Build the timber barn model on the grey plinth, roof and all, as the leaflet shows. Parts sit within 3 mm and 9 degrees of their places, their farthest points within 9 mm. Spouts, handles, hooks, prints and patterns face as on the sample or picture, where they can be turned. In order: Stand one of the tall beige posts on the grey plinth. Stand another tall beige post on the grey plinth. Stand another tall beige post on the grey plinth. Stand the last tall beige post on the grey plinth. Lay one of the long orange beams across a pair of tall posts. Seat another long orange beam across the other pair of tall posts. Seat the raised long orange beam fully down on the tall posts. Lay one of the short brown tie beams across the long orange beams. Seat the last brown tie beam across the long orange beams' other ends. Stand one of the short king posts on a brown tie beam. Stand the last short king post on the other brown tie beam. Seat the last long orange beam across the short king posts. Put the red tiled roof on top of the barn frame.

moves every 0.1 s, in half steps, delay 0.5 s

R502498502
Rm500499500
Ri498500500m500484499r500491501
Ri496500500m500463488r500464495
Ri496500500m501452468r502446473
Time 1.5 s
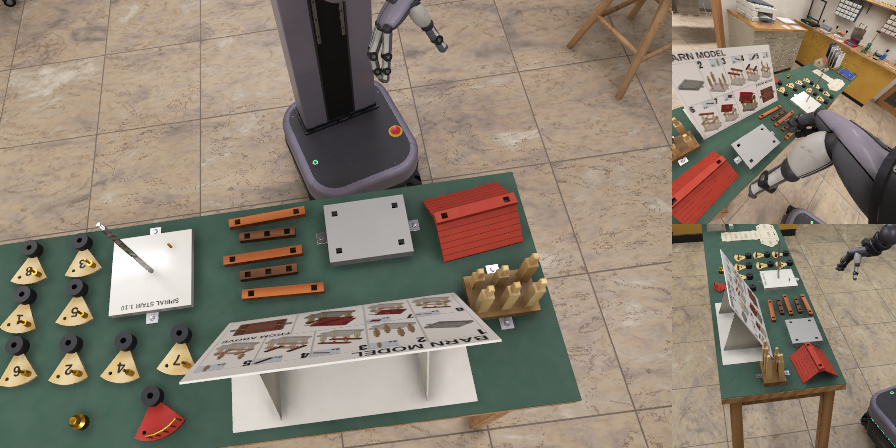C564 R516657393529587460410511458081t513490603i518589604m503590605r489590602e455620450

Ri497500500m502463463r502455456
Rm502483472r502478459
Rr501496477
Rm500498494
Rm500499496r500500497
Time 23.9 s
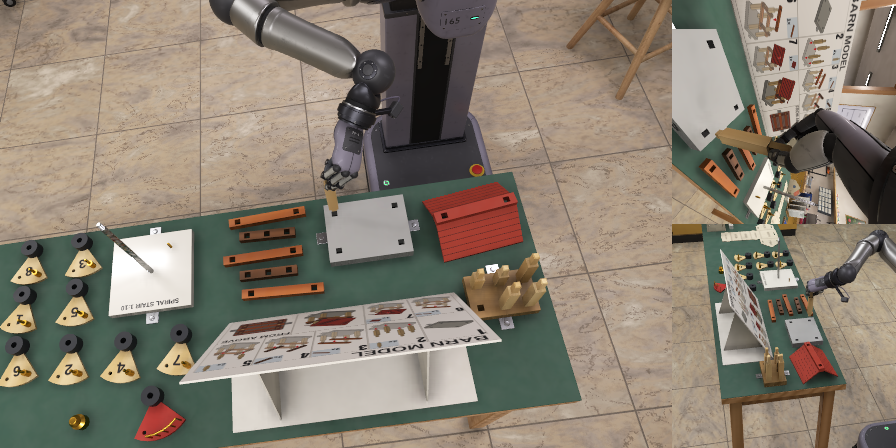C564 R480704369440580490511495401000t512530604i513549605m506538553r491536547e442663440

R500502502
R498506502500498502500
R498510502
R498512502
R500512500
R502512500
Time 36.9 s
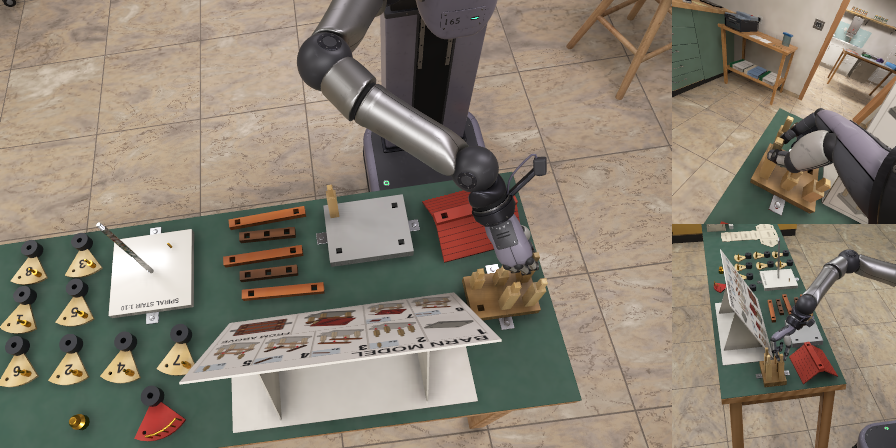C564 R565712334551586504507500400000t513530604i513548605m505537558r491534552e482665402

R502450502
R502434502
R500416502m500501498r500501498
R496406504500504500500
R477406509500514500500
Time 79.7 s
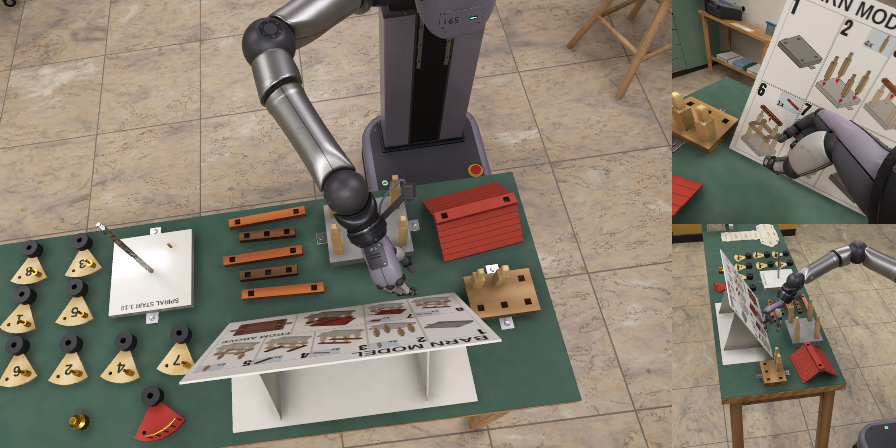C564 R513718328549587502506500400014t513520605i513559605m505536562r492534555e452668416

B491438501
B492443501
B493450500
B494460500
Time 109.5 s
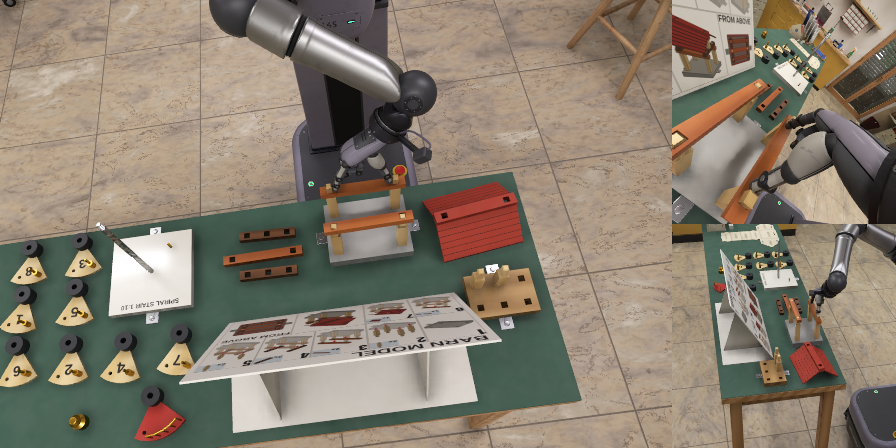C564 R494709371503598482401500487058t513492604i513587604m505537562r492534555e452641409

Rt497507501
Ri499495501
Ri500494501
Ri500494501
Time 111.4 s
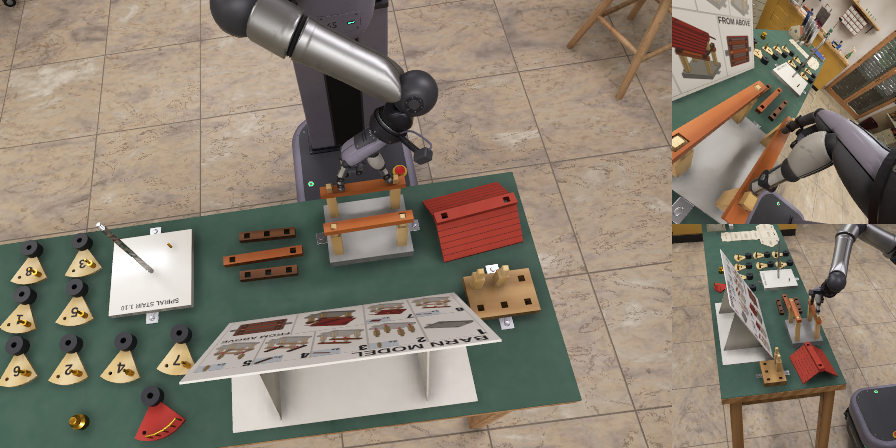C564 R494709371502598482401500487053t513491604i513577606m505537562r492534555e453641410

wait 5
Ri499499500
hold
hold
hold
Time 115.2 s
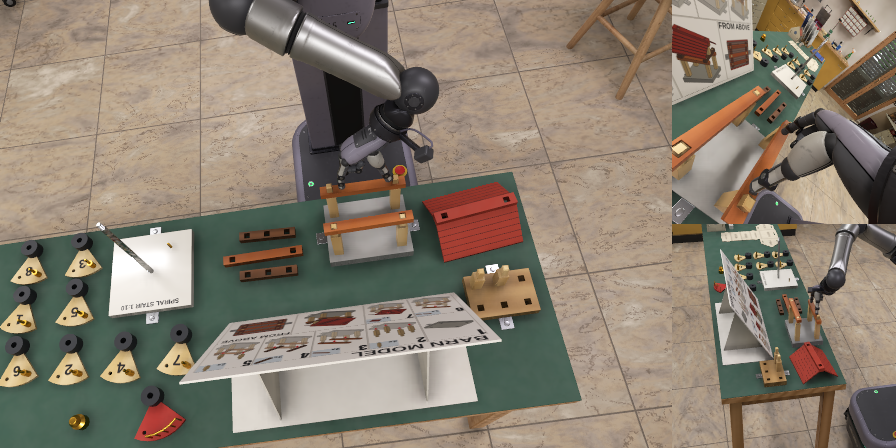C564 R494704368502599483401500487051t513493604i513576607m505537562r492534555e454640410

R501514494
hold
hold
hold
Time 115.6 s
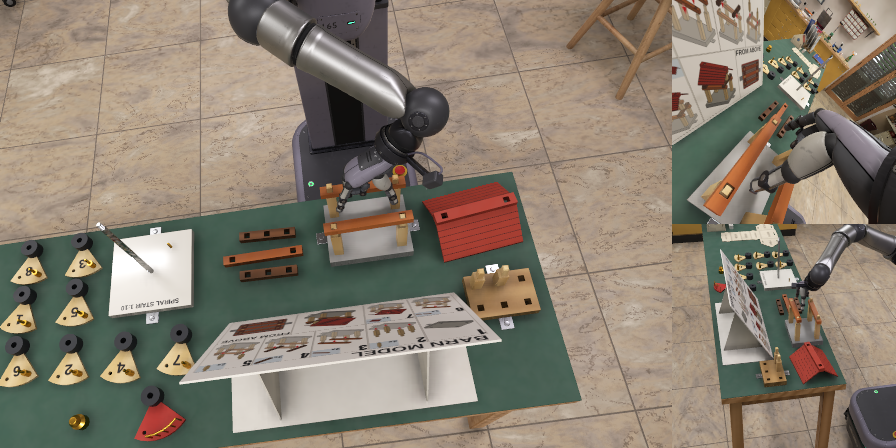C564 R496700354502599484401500487056t513493604i512585605m505537562r492534555e459645409

hold
R500500502
R500504504
R500510504
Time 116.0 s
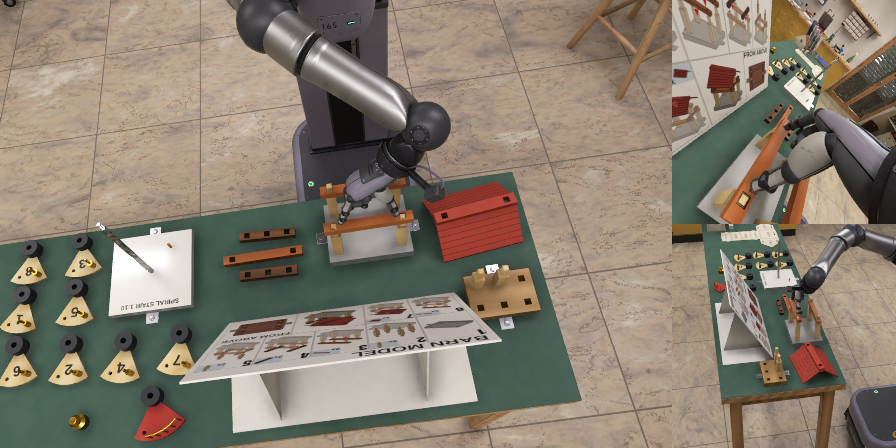C564 R497703351502599483401500486056t513493604i513585605m505537562r492534555e461648408

R500512502
R500514502
R502514502
R502514502
R502516502
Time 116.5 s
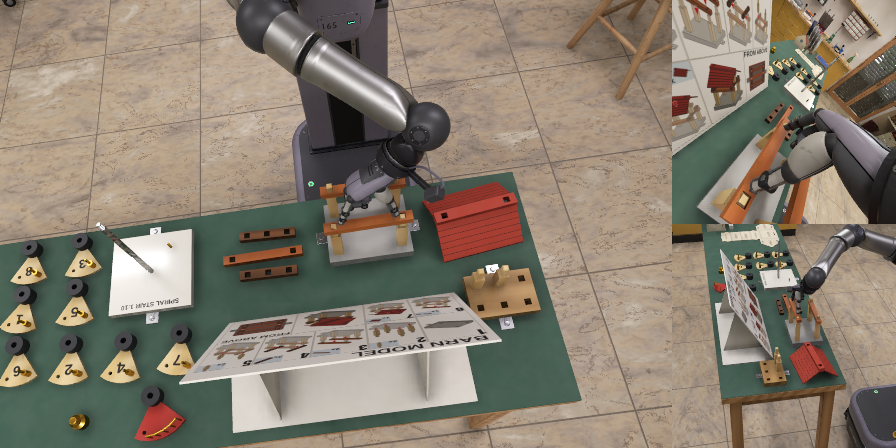C564 R497703351502599483401500486056t513493604i513585605m505537562r492534555e461648408

R502518502
R502520500500500502500t499502501
R502524500t499504501
R504526500t498505501
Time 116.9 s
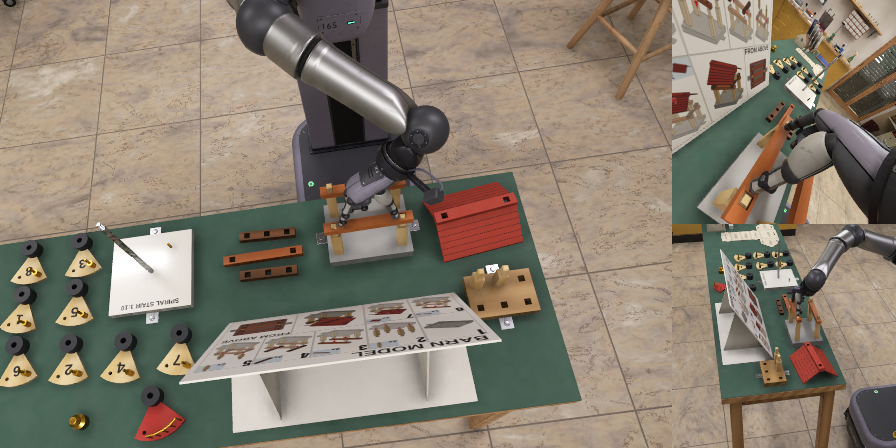C564 R497705351502598483401500487056t513493604i513585605m505537562r492534555e461648407

R504526500
R502526502t498505501
R502524502t498505501
R502526502
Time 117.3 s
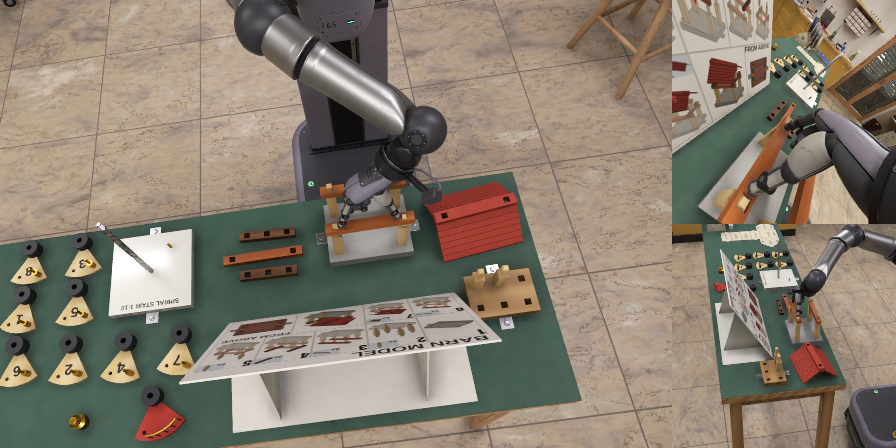C564 R496707352504598482401501487058t514491604i513585605m505537562r492534555e460649407

R504526500t498505501i500499500
R502530500
R502534500502500502500t498505501
R502540500t498506501
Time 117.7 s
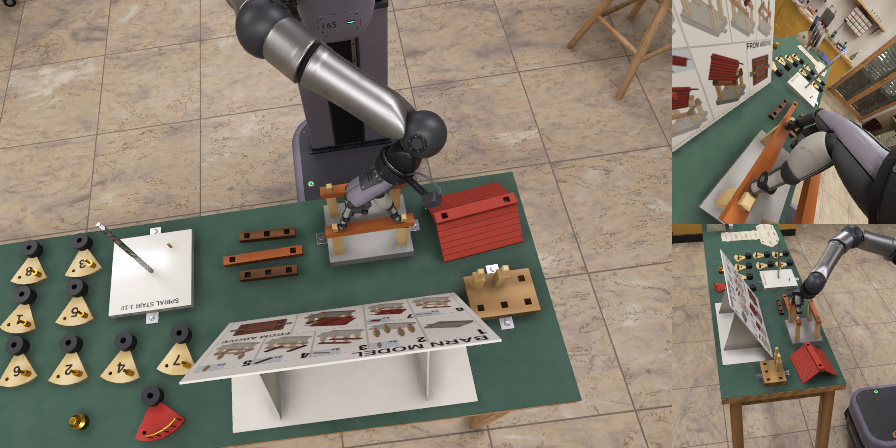C564 R497709351504598482401501487057t513491604i513585605m505537562r492534555e460650407

R502544498i499497501
R502504496502500502500
Rt496506500
Ri498496501
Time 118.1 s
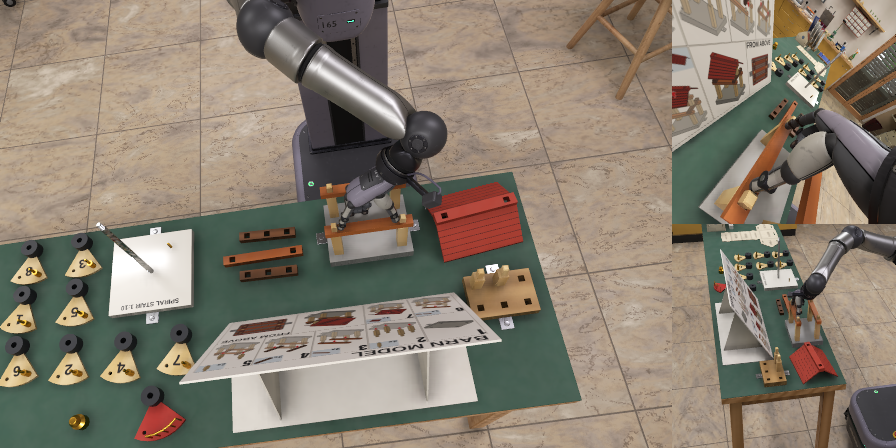C564 R497709352503598481401501487057t513492604i513587604m505537562r492534555e461650406

hold
Ri500496501
hold
R502504502502500502500t500501500i500499500
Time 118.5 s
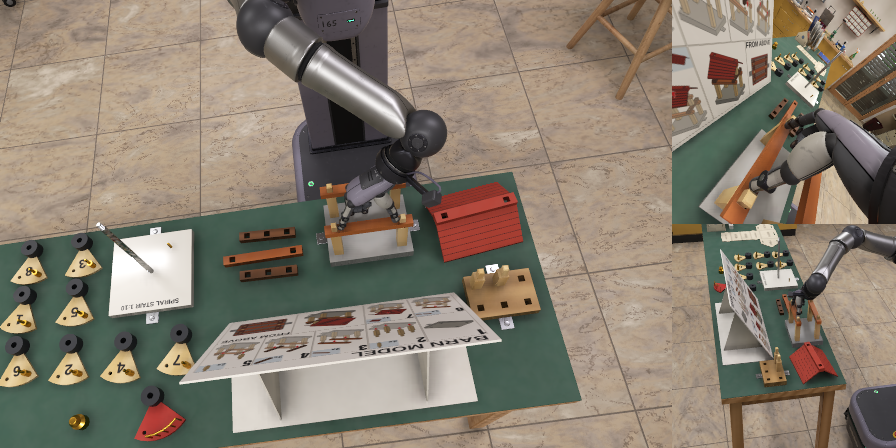C564 R497709352503598481401501487057t514493604i513587605m505537562r492534555e460650406

R502500502
R502496502t501500500
Ri501500500
Rt502500500i501501499
Rt501497501i500502500
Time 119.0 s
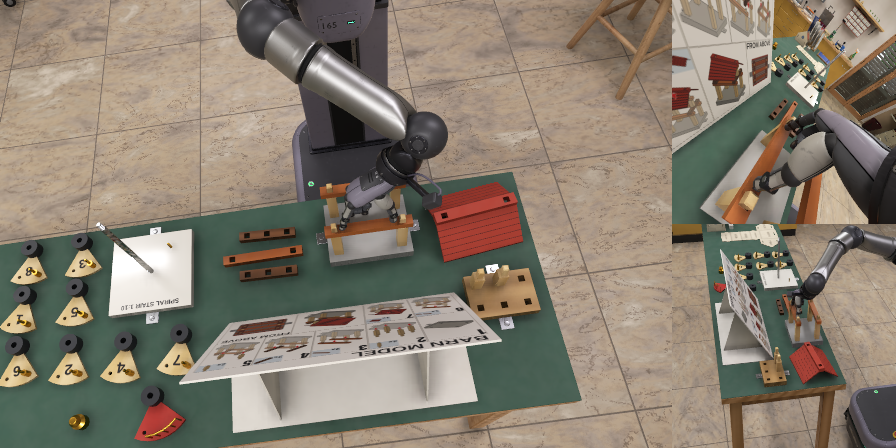C564 R497709351503598482401501487052t511496604i512585605m505537562r492534555e461650407

Rt501496500i500502500
Rt500496500
hold
R500498502
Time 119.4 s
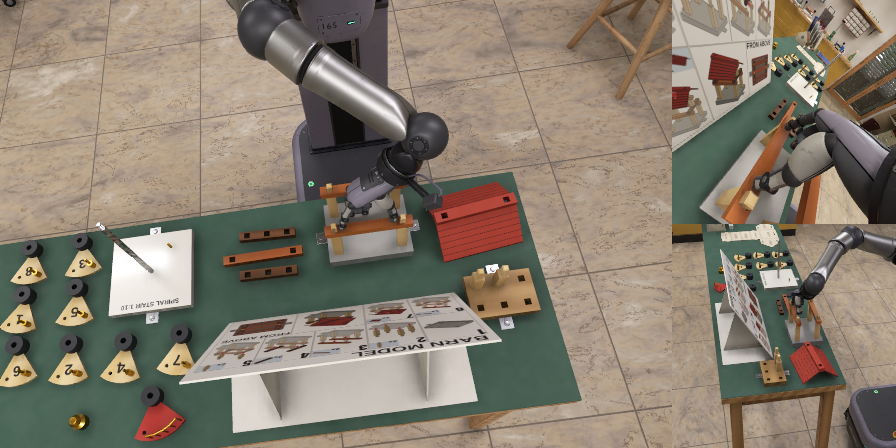C564 R497709351502598483401500487052t512496604i513585605m505537562r492534555e461650407

R498482504500498500500
R494466505500496500500t500505501i500497501
R482456506498484498500t500514501i500489501
R467456507496472496500i500488501
R453470509495462494500t500510500i500490500
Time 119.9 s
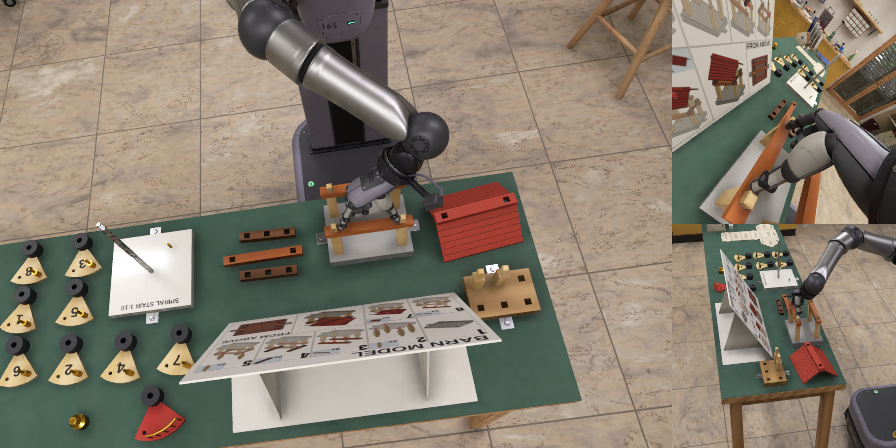C564 R497709351502598483401500487058t512492604i513587605m505537562r492534555e461650407

R445484510495456494500t500508499i500491499
R443496512495454494500t500509499i500490499
R443500512495452494500t500510500i500489500
R443502512495452494500t500511500i500489500
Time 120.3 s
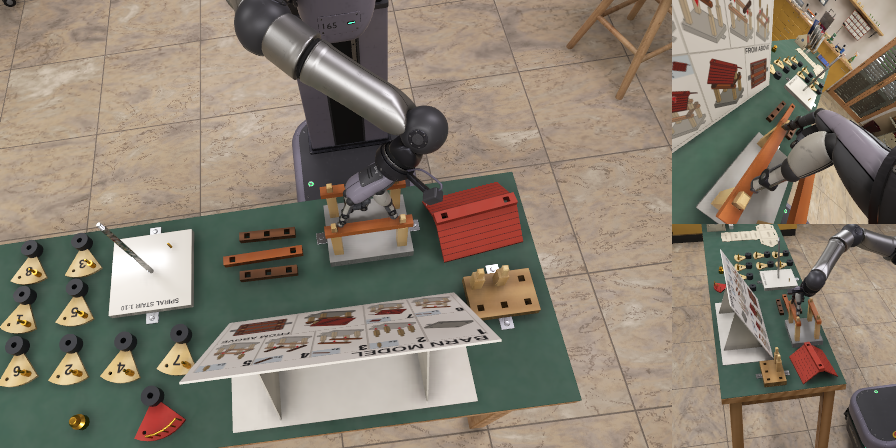C564 R495704352503598482402500483046t512500605i513580606m505537562r492534555e456645408

R441502512495452494500t500502500i500496500
R443504512495452492500t501514497i502485497m500500498r500500498
R443504512495452492500t500503500i500498500m499500500r500499500
R443504512495452494500t501511498i501489498m500500499r500500499
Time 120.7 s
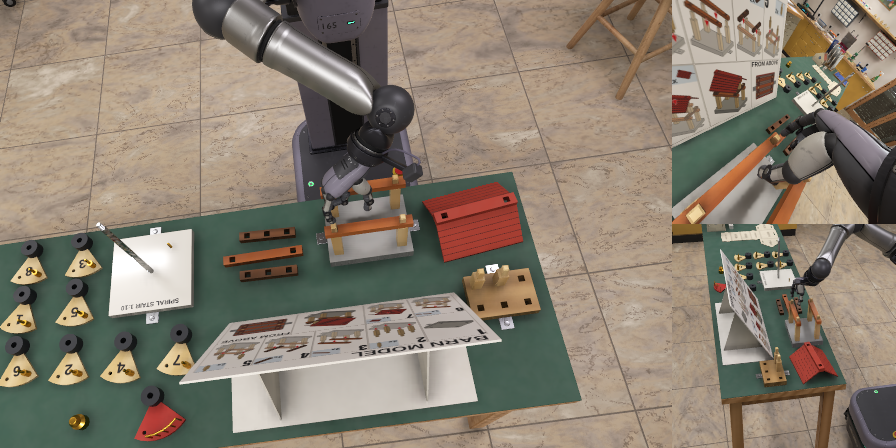C564 R487701353511598481409502459029t512511604i513567605m505537562r492534555e440639410

R443504512495452494500t500497501i499504501m500500501r500500501
R443504512495452494500
R443506512495452494500i499506501
R443508510493452493500
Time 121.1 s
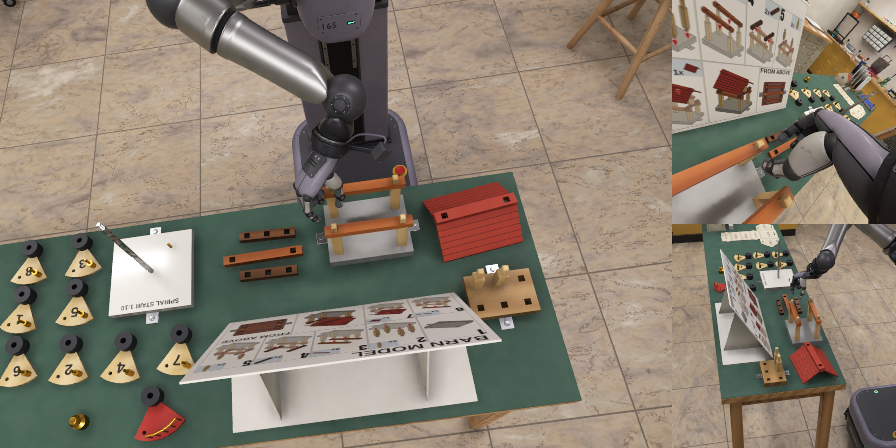C564 R478702354518597482421504439017t513518604i513559605m506537562r492534555e426638413

R445510510493452493500
R445514510495452494500
R445518510495452494500
R443528510495452494500
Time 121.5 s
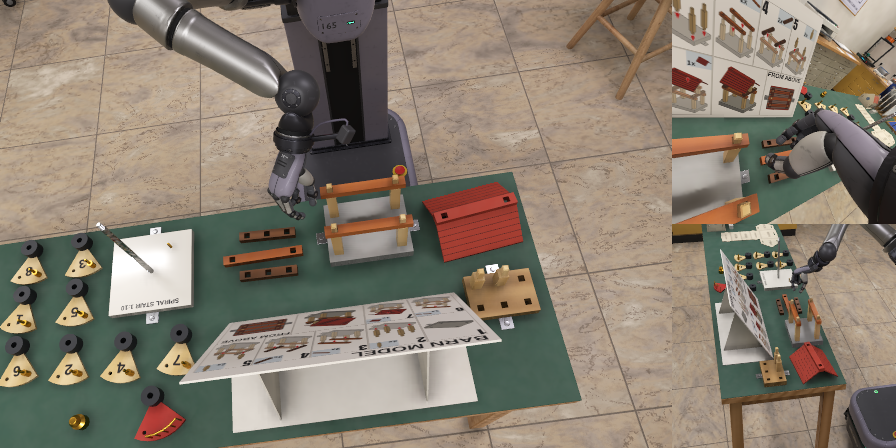C564 R469703356526595486441505420011t513523604i513555605m505537562r492534555e409640420

R445538510493452495500
R447554509493456495500
R450568507493458495500
R460580506496468496500
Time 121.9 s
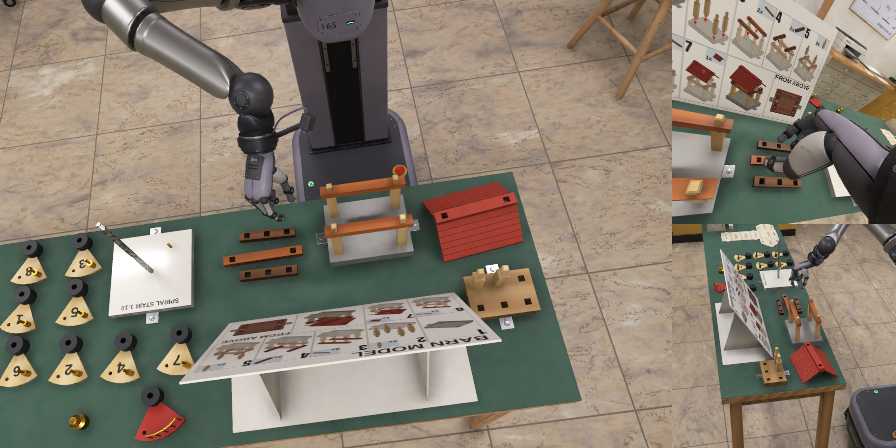C564 R460704357533594491465504406014t513520604i513558605m505537562r492534555e394648428

R472588503498476498500
R484580504498486498500
R494566503
R498542502
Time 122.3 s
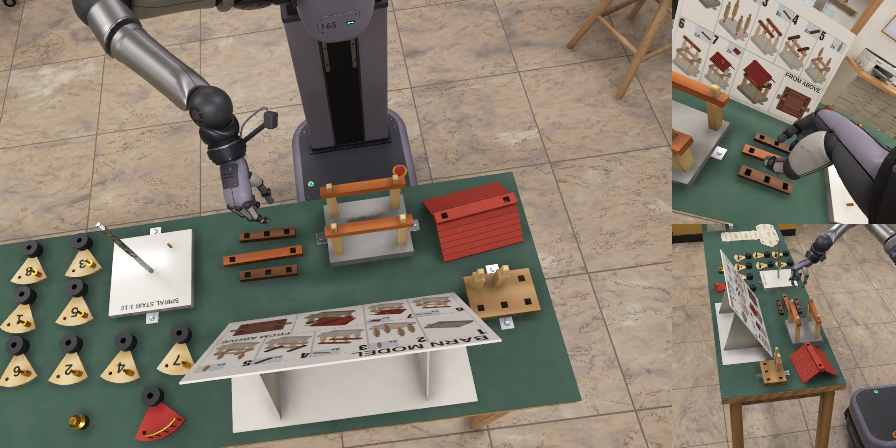C564 R451710359538593498491502400015t513520604i513558605m505537562r492534555e383659437

hold
hold
hold
hold
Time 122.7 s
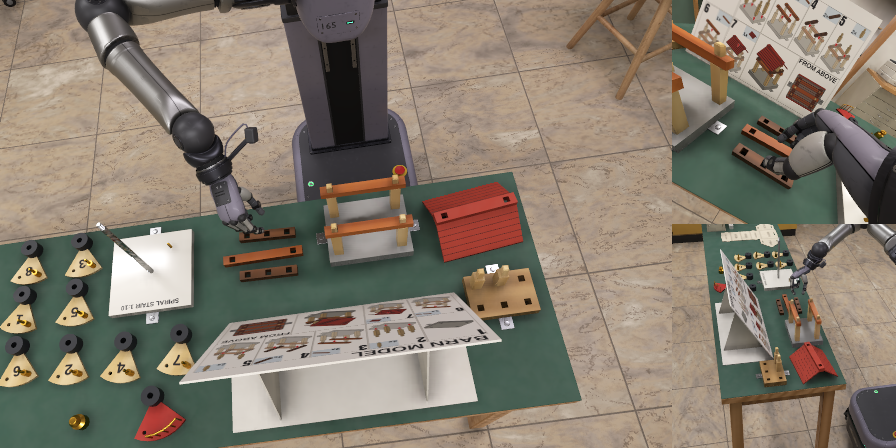C564 R445723360540592503507500400015t513520604i513558605m505537562r492534555e380666439

hold
hold
hold
R502498500
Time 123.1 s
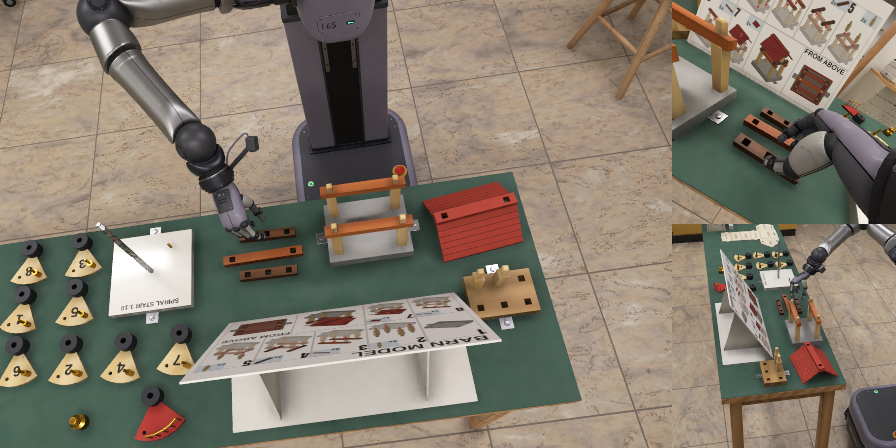C564 R445729360540592503508499400015t513520604i513558605m505537562r492534555e380667438

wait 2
R504510500
R506524499502502502500
R506536499
R504540500
R502536500500500500500
R500528502
R500516502
hold
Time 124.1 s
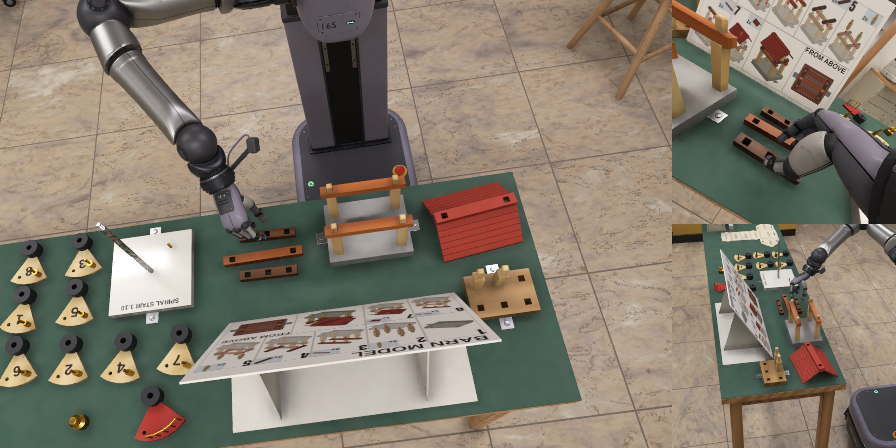C564 R445730360540592503508500400015t513520604i513558605m505537562r492534555e381667438

hold
Rt500505500i500497500
Ri500496500
Rt500505500
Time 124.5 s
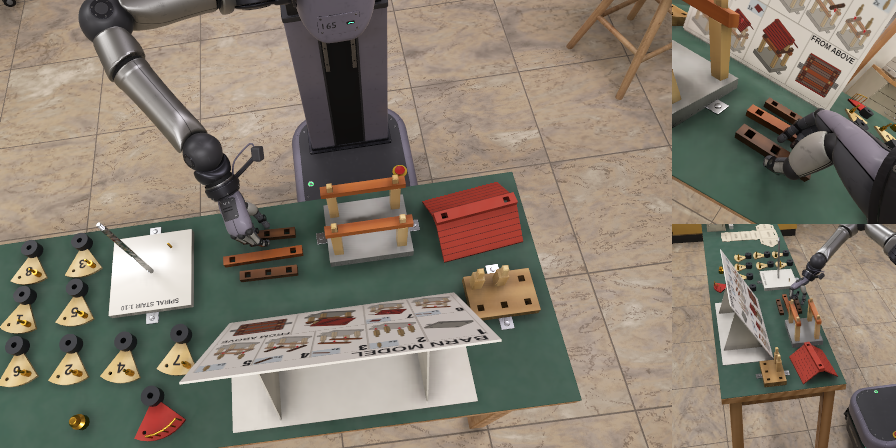C564 R445736360540592503507500400015t513520604i513558605m505537562r492534555e382667435

Rt500504500i500496500
Rt500504500i500496500
Rt499500500i500499500
Rt501513496i502487496m500500499r500500499
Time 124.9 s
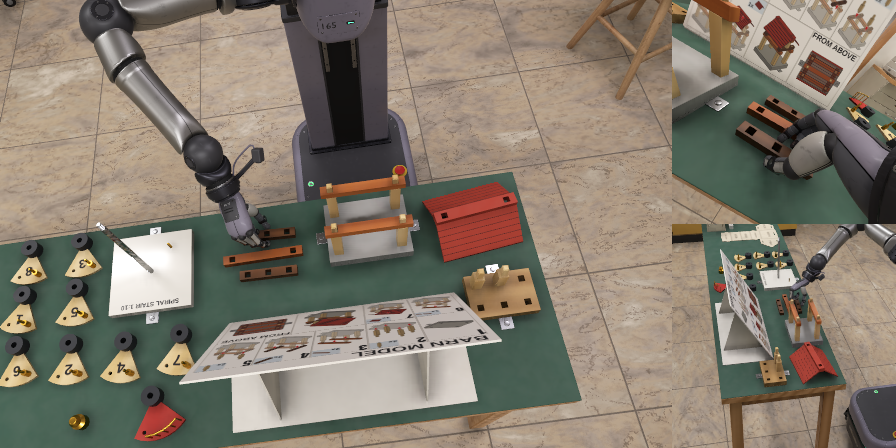C564 R445737360540592503507500400012t513522604i513557605m505537562r492534555e382668435

Rt503527488i505474488m500500497r500500497
Rt505536480i507466480
Rm500500497
Rt505535481i508466480m500500497r500500498
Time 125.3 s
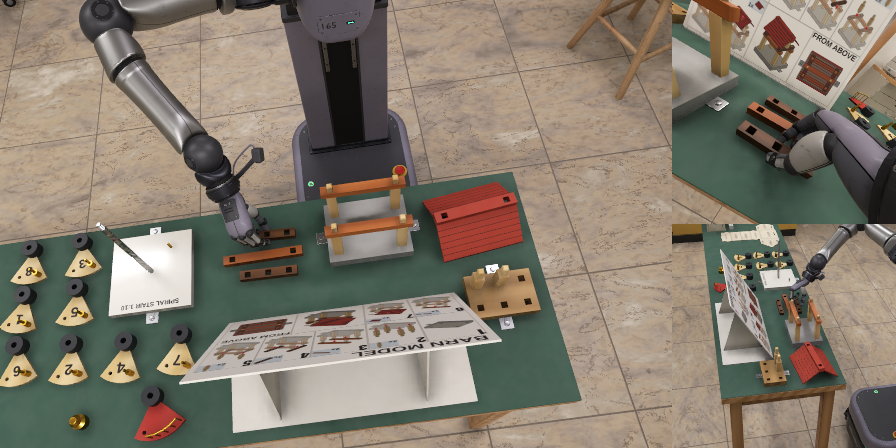C564 R445737360540592503507500400007t513526605i513554606m505537562r492534555e382668435

Rr500500498
Rm500500497r500500498
hold
Rm500500498r500500498
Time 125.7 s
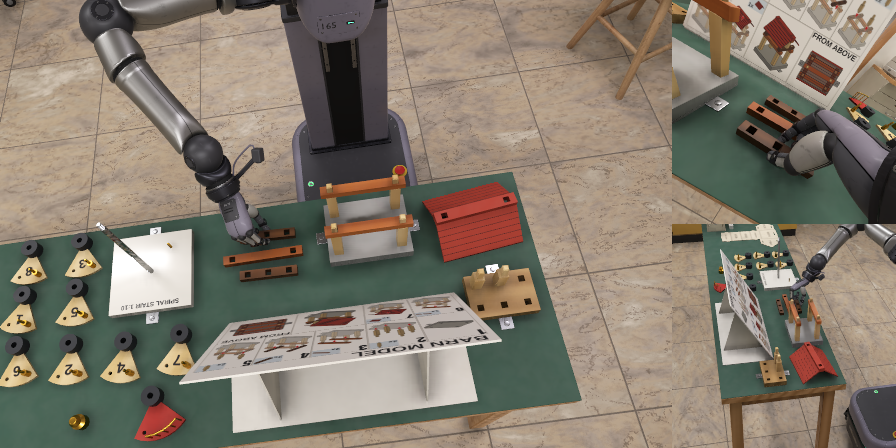C564 R445737360540592503507500400004t513528604i513552605m505537560r492534553e382668435

R502490500m500500498
R502474500
R506448501500504500500m500500498r500501498
R512424503500512500500
R520410502500522500500
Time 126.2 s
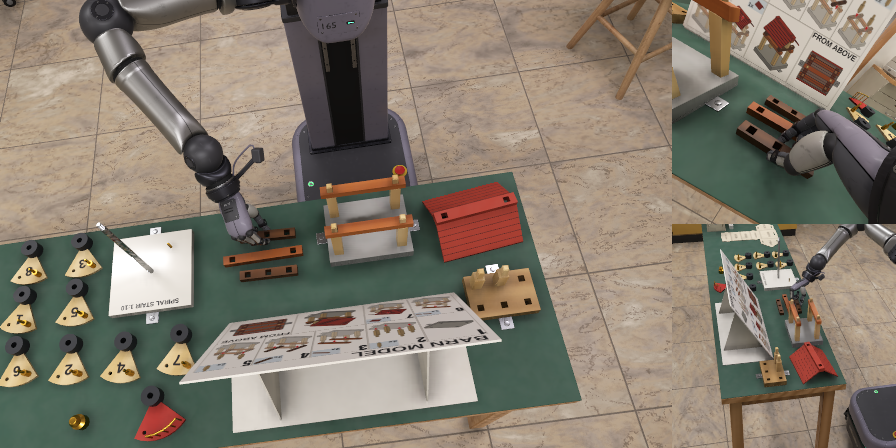C564 R445737360540592503507500400004t513528604i513552605m506537556r492534551e382668435

R528410503500532500500e502482504
R534420503500540500500m500501499r500501499
R538434502500546500500
R540444502500548500500
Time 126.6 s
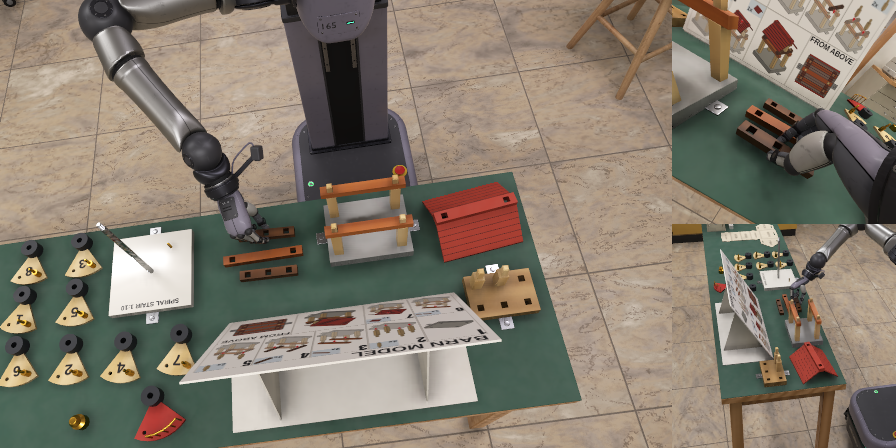C564 R445734360540592503507500400004t513528604i513552605m506537554r492534549e382667436

R542452502498548500500
R543458504498546500500
R541464504498546500500
R541468504500548500500
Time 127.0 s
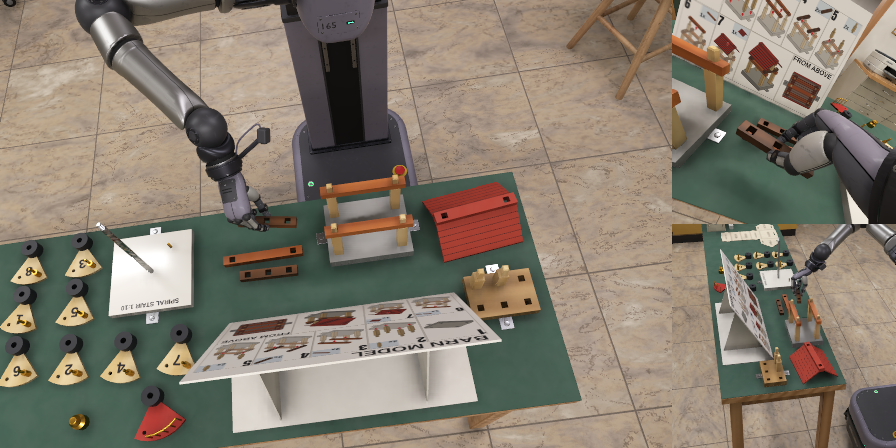C564 R449720360540592497491501400004t513528604i513552605m506537553r492535547e382664437

R541470504500548500500
R542472502500548500500
R542472502500546500500
R542474502500546500500e574464458
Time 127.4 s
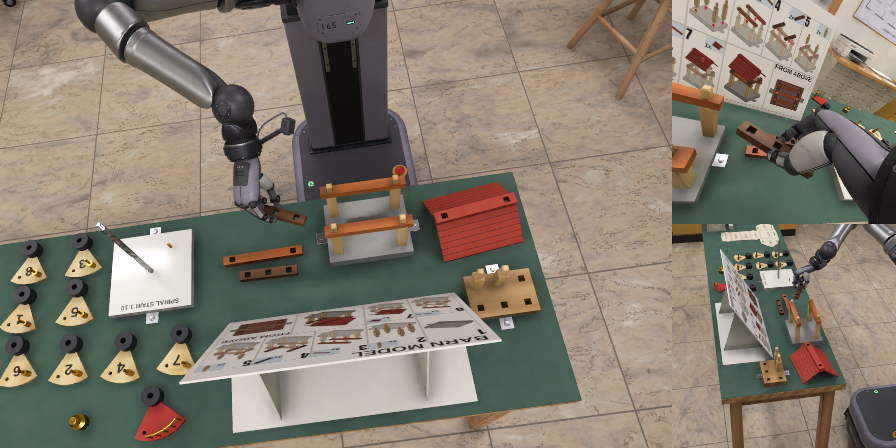C564 R455712360537592486465500406004t513528604i513552605m506538552r492536547e387657432

R540474502500548500500e576468460
R542472502500548500500e579470464
R542472502498546500500e581472468
R543472504500546502500e582476472
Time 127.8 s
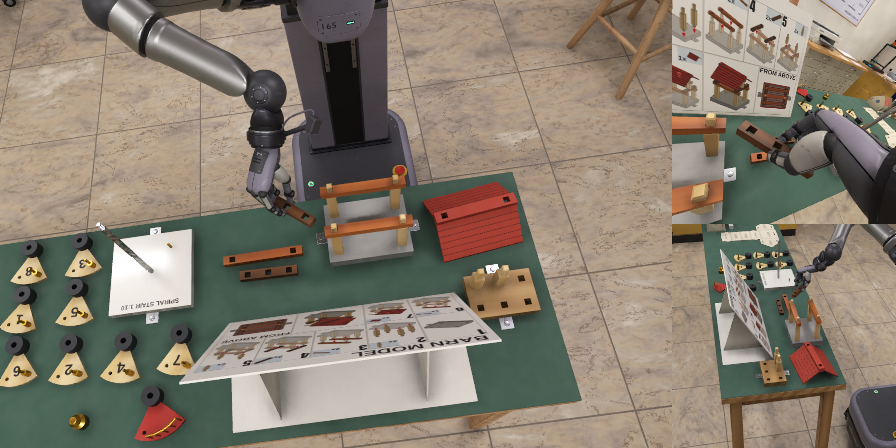C564 R462706360531592476439500421004t513528604i513552605m506538552r492536547e400646423

R543474504500546502500
R543474504500548500500
R542476502500548500500
R543484504498546500500
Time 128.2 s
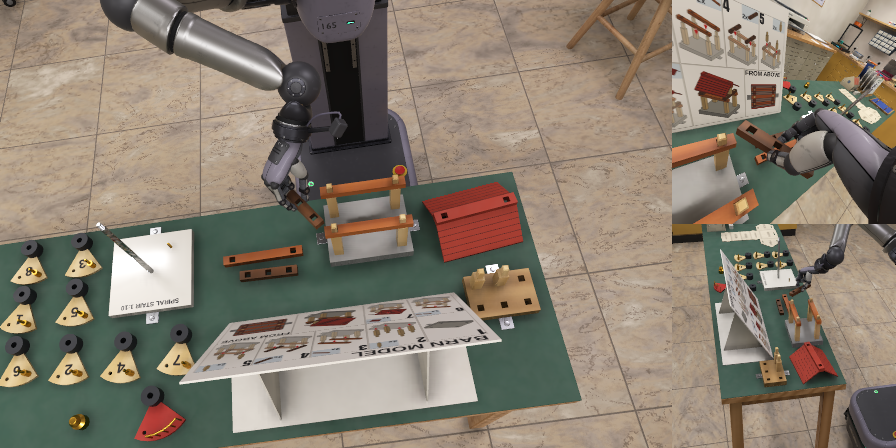C564 R468702359524592468420500440004t513528604i513552605m506538552r492536547e412641417

R540498502498544500500
R532514503500536500500
R522530502500524500500
R512532503
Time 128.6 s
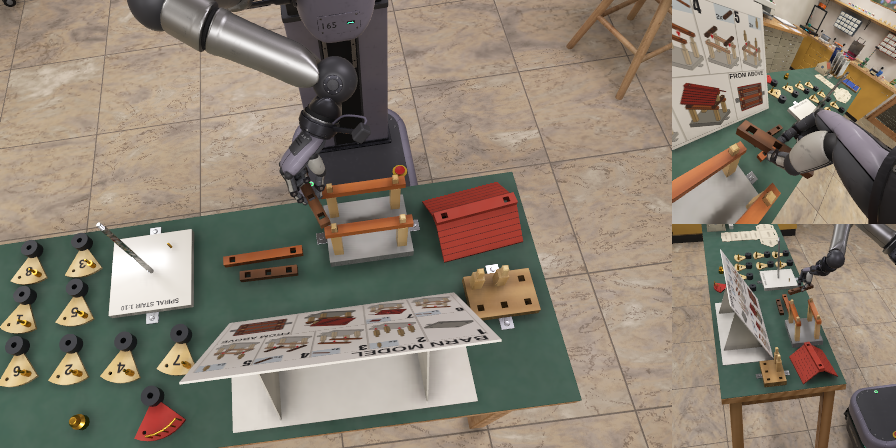C564 R474698359516592464408500460004t513528604i513552605m506538552r492536547e422639414

R504522502
hold
hold
hold
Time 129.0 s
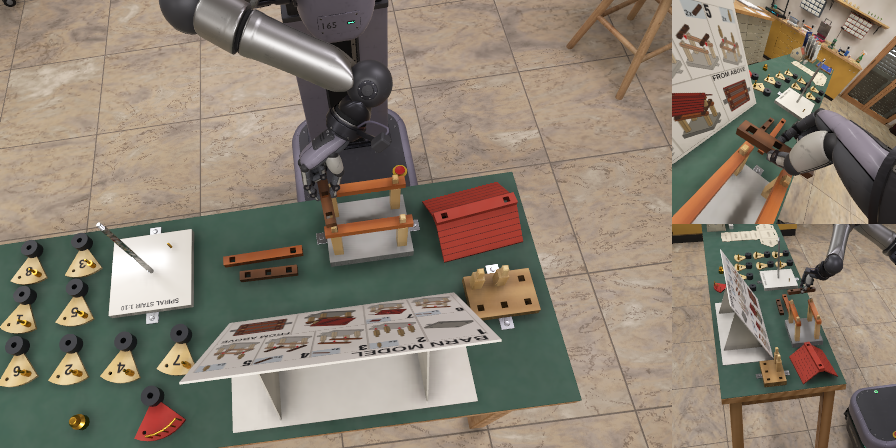C564 R480698359505592461401500486004t513528604i513552605m506538552r492536547e437640410

hold
R500502502500500502500
R500506504498500504500
R500510504
